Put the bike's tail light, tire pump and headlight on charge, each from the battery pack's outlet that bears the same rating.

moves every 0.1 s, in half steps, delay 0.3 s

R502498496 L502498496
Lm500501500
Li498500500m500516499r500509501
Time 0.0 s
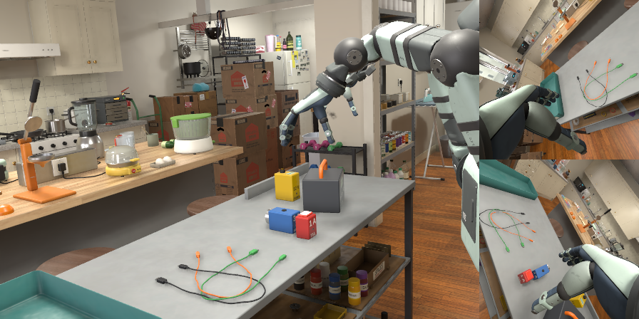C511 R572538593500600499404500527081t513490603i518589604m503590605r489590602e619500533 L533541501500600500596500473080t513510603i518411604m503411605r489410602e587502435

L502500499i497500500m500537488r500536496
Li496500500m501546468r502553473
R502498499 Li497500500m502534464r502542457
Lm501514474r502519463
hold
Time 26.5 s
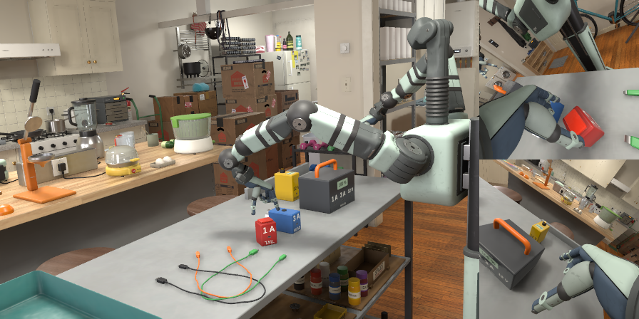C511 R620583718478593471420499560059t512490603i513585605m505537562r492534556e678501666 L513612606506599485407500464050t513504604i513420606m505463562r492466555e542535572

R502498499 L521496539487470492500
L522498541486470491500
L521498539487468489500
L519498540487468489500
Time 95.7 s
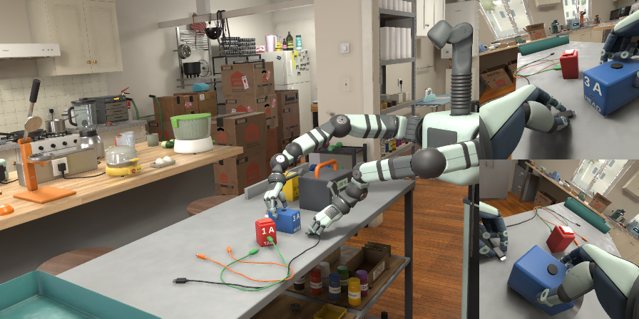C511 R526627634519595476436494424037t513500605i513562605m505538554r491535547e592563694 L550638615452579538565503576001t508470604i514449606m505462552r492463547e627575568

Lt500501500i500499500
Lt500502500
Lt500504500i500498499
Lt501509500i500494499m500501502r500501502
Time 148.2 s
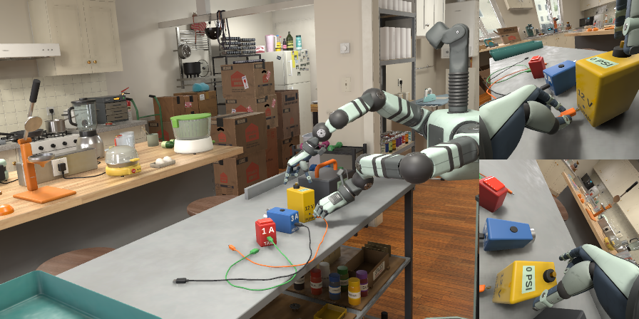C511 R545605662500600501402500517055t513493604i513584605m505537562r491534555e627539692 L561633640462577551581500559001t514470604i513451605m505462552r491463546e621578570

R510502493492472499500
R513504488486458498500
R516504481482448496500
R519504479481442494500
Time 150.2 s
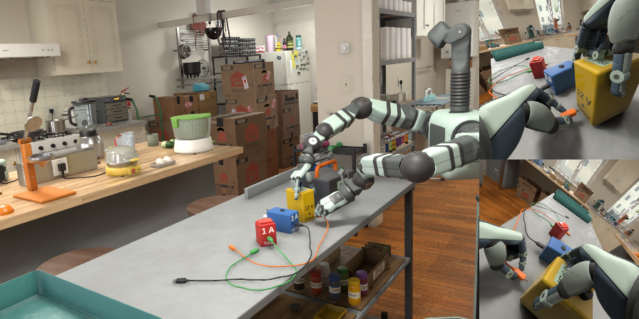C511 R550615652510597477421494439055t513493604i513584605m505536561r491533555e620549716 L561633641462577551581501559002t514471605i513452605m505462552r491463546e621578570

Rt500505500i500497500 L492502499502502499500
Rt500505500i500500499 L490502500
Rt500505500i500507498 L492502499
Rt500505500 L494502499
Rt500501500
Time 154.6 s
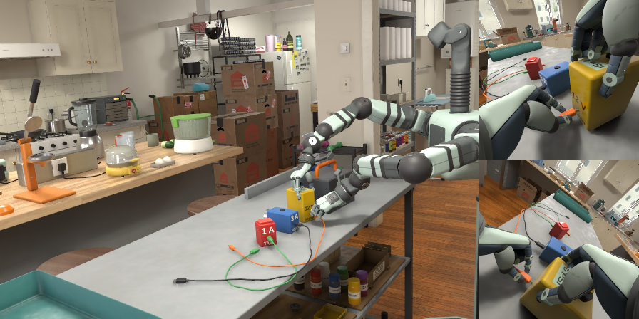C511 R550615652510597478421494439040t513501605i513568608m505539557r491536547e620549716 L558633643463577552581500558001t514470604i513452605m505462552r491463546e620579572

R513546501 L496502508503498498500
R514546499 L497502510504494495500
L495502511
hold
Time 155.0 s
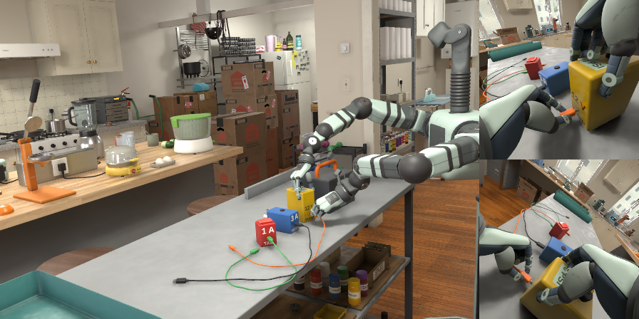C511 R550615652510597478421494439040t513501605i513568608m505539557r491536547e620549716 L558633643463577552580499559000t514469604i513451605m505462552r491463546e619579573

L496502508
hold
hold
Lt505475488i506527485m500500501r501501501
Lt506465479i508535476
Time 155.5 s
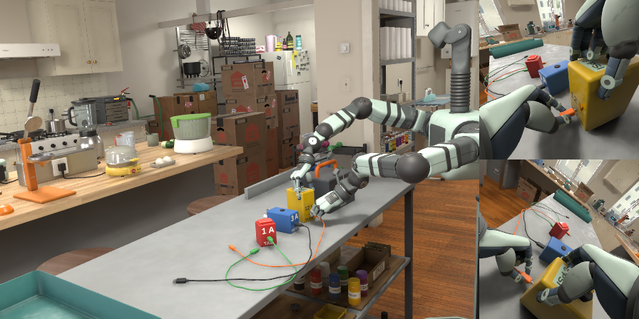C511 R550615652510597478421494439040t513501605i513568608m505539557r491536547e620549716 L558633643463577552580498561000t513469604i513451605m505462552r491463546e619579574

hold
R516546498 Li509535476
L494502512
R516546495 L492502516502498499500m500500499
R518546494 L490500520
L490500524
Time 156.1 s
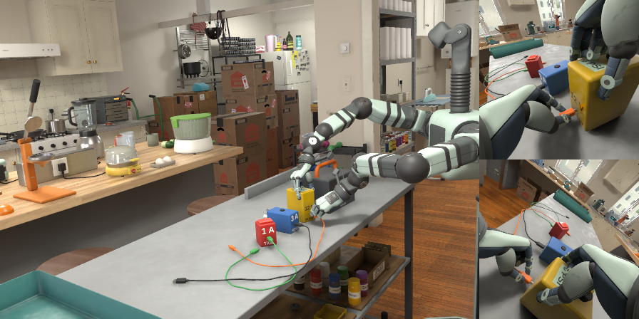C511 R550615652510597478421494439040t513501605i513568608m505539557r491536547e620549716 L558633644463577551580498561000t513468604i513451605m505462553r492464547e618579575

L491500521503500500500
R517546493 L491502519t512466479r499499499
R519546492 L493502517
Lt509466478i508535476
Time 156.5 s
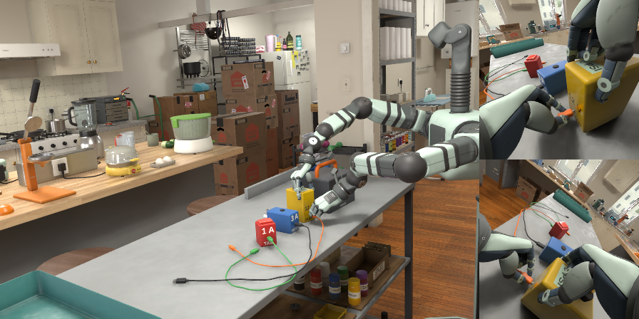C511 R550615652510597478421494439040t509501604i513567608m505539557r491536547e620549716 L557633645462577551578497562000t509468603i513451605m506462552r492464547e617579577

hold
hold
Lt511467480
hold
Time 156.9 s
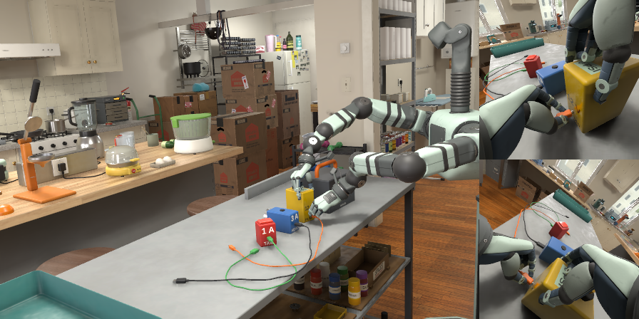C511 R550615652510597478421494439040t508501604i512567608m505539557r491536547e620549716 L557633646462577551578497562000t507467602i513451605m506462552r491463546e617579578

hold
R519546492 L496504518502502499500
R520546490 L495504524503500498500
L493504525t514468481
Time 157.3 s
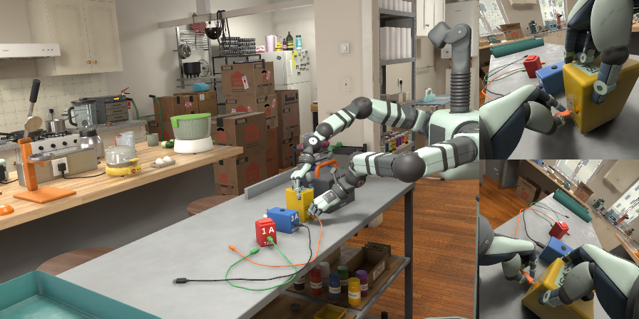C511 R550615652510597478421494439039t509501604i512568608m505539557r491536547e620549716 L556633646462577551578497562000t505466602i513450605m506462552r491463546e617579578

L495504524
hold
Lt513469481
hold
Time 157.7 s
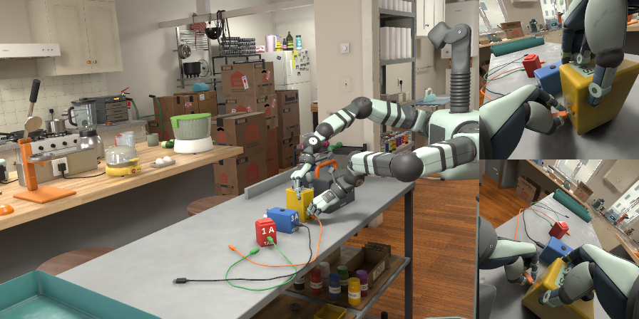C511 R550615652510597478421494440040t509501604i512567608m505539557r491536547e620549716 L556633648462577551577496563000t504465601i514450605m506462552r491463546e616580580

R520546490
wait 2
R519546492 L499502513501504502500t507483493i503521491
L498502511500504503500t501500500i500501500
R516546495 L499502508498504504500t500501500i499500500
R515546497 L496502505498504504500i499499500
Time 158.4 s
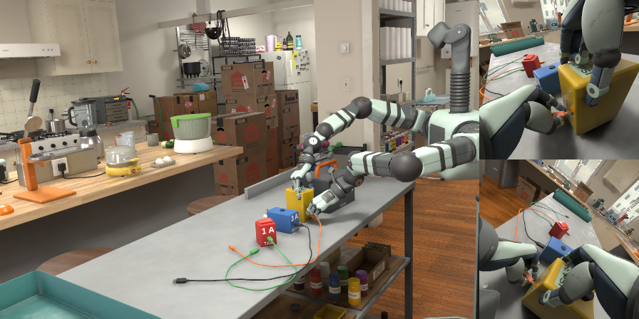C511 R550615652510597478420494440040t509501604i512567608m505539557r491536547e620549716 L556633647462577551578497563000t504465601i514450605m506462552r491463546e616580580

Lt501500500
R515546497 Li501499500
Lt501504500i500495500m500500501
L496502501t506511501i500492499m500500502r500501504
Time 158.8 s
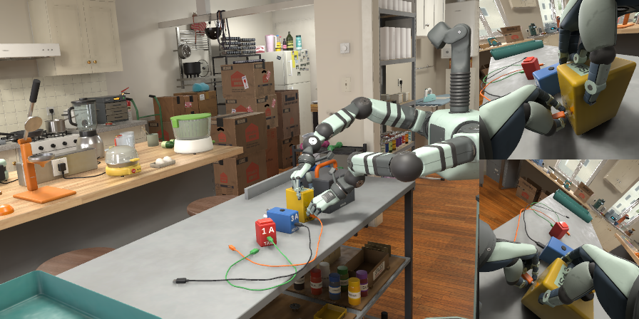C511 R550615652510597478421494439039t509501604i512568608m505539557r491536547e620549716 L556633648461577550579500562000t503468602i513448605m506462552r491463546e616579580

L499502496t509512502i500491500m500501506r501503505
L506502488t507507502i500491500m500503505r501501504
L512502482i500497500m500501506r500501504
L514502478i499502501m500500505r500501504
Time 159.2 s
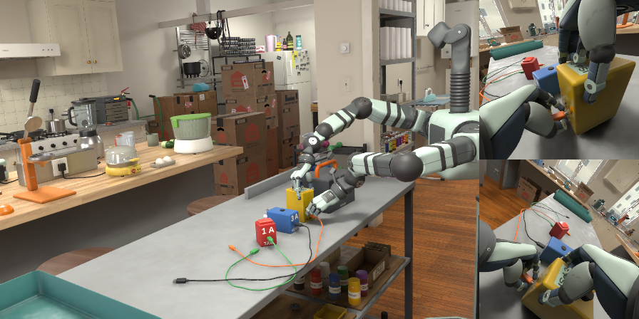C511 R550615652510597478421494439039t509501604i512568608m505539557r491536547e620549716 L556633648461577550579500562012t508477603i513442605m506463555r491465550e616579579

L512502476i500504500
L510502480500500500500t501500500i500504500r500500502
L507502485
hold
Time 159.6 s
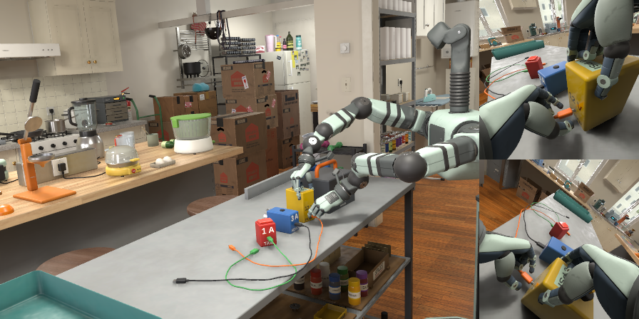C511 R550615652510597478421494439039t509501604i512568608m505539557r491536547e620549716 L559633643461577550579500562014t512479604i513441605m506464562r492466555e618579575

L499502496
hold
hold
hold
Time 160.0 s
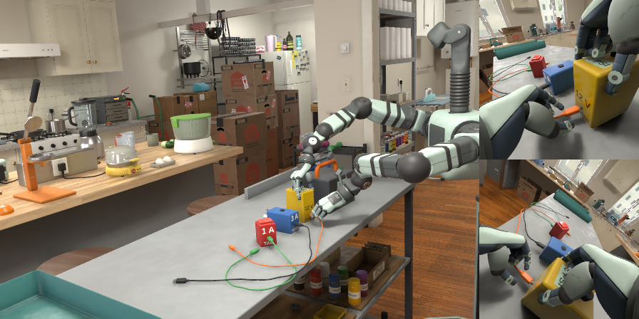C511 R550615652510597478421494439039t509501604i512568608m505539557r491536547e620549716 L560633642461577550579500562013t513479604i513442605m506464562r492466555e619579573

Lt500498500i500503500
L498504497t500496500i500504500
L496506495i500504500
L495506494t500496500i500504500
Lt500497500i500504500
L496504495t500497500i500505500
Lt500497500i501505500
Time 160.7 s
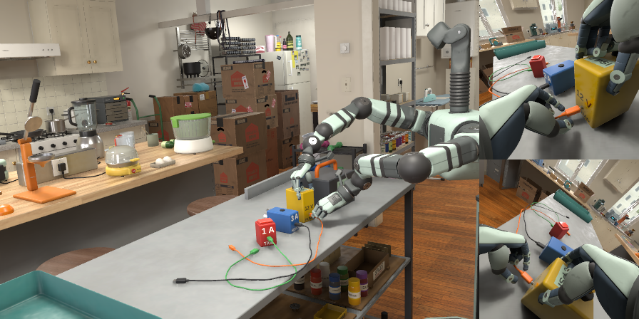C511 R550615652510597478421494439040t510501604i512568608m505539557r491536547e620549716 L560634641461577550579500562007t513475604i513447605m506464562r492466555e620579572

Lt500496500i501505500
Li501505500
Lt500499500i500501500
Lt501489496i502512495m500500499r500500499
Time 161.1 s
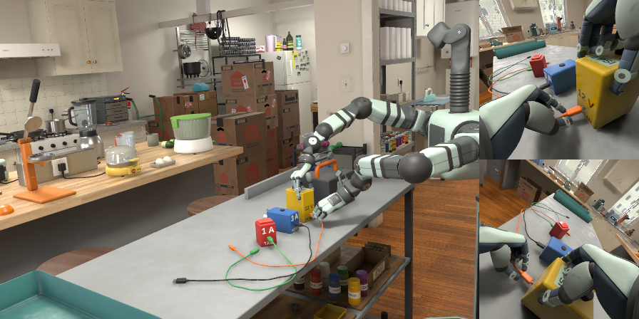C511 R550615652510597478421494439040t509501604i512568608m505539557r491536547e620549716 L559634641461577550579500562002t513472604i513452606m506464562r492466555e620579572

Lt503479491i504522489m500500497r500500497
Lt504473486i506527483
Lt504474487i506526485m500500497r500500498
Lt503482493i504518491m500500497r500500498
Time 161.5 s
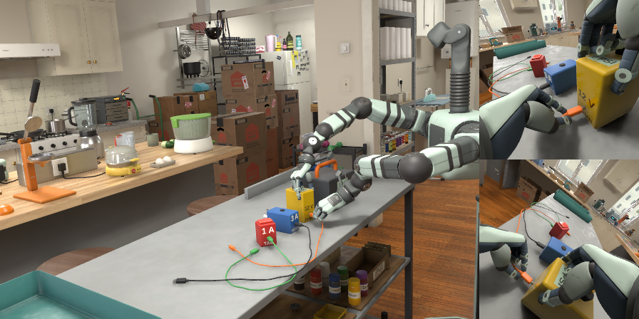C511 R550615652510597478421494439040t509501604i512568608m505539557r491536547e620549716 L559634640461577550579500562000t512469604i514455605m506464561r492466554e620579572

Lr500500498
Lt503476489i505524487m500500497r500500498
L496502505t504472486i506528483r500500498
R516546495 L496500508t505469483i507531480m500500497r500499498e499510508
R517546493 L495500511502498499500t506467480i508535476r500499498e495510511
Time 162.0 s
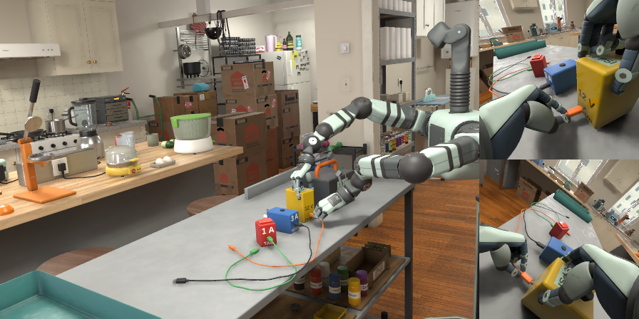C511 R550615652510597478421494439040t509501604i512568608m505539557r491536547e620549716 L559634640461577550579500562000t512468603i514455605m506464556r492466550e620579572

R519546492 L493500515t507466478i509536474m500499498r500499498
L493500517t507466478
L492500520i509537473r500499499
L494498522
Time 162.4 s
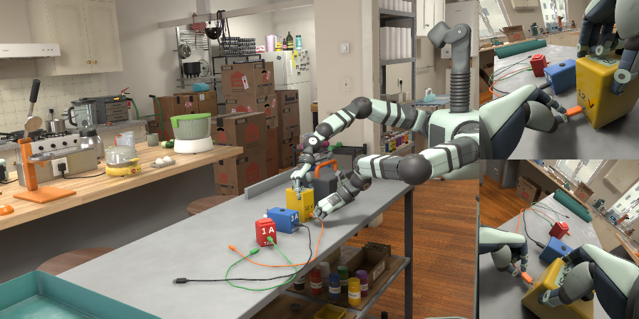C511 R550615652510597478421494439040t509501604i512567608m505539557r491536547e620549716 L559634641460577549578500563000t511466603i514454605m506463554r492465548e619580573

hold
hold
hold
hold
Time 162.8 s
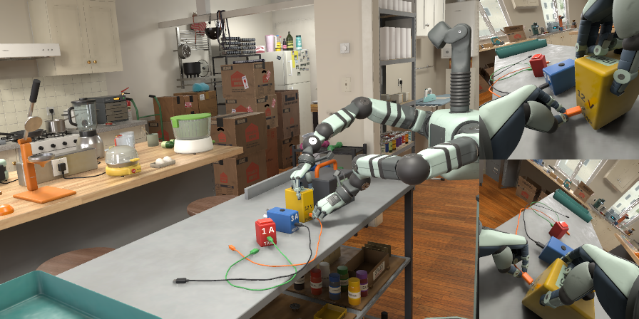C511 R550615652510597478421495439039t506501604i512567608m505539557r491536547e620549716 L559634641460578549577500563000t510465602i514454605m506462553r491464547e619580574

L497498520
L499498523503502500500
L499496526
L499496526
L498496524
Rt511545491m501500498r500501500
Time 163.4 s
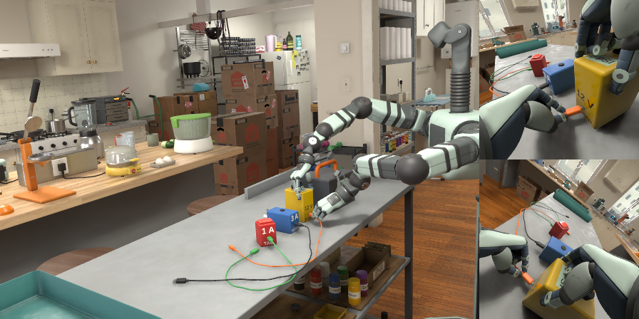C511 R550615652510597478421495439039t504501604i512567608m505539557r491536547e620549716 L559634642460578549577500563000t510464602i513453606m506462553r491464547e618580575

hold
L496498522
hold
hold
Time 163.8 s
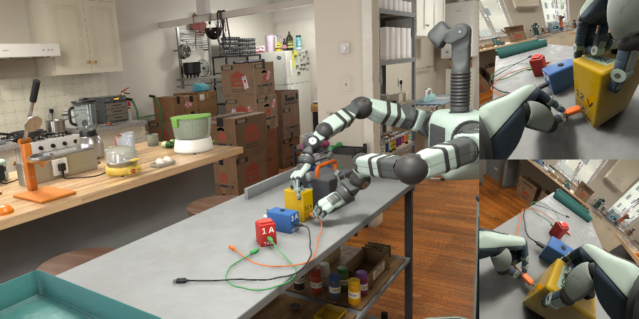C511 R550615652510597478421495439040t503501603i512567608m505540557r491537547e620549716 L559634642460578549577500564000t510464602i513452606m506462553r491464547e618580576

R517546490 L498498521502496499500
L499498523500490497500
R516546488 L499498523499486496500e479496552
L501498522499484496500e477480561
L502498523498484497500e475462565
